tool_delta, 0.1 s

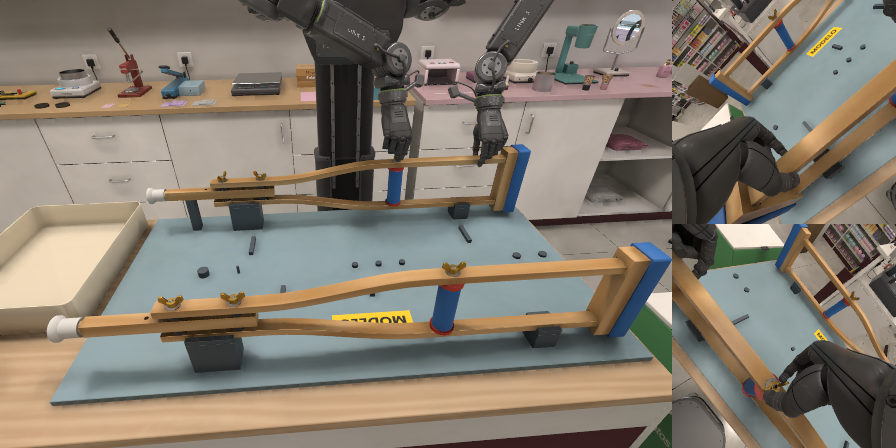R 139 353 833, -8 95 30, 25 31 -92, 9, tips 21 25 104, 12 57 105, 5 37 63, -8 34 56, -17 33 50. L 343 376 848, -2 98 21, -7 -21 98, 11, tips 12 -23 105, 12 -57 106, 6 -37 60, -8 -34 53, -18 -34 48. Base. Camera 551, -1 55 83, 100 1 0

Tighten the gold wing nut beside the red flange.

R502496487500477432497t494502500i501498500m500500499r500500499l499500499 L500500500500500500489t501496499i501506499m500500500r500500500l501500499
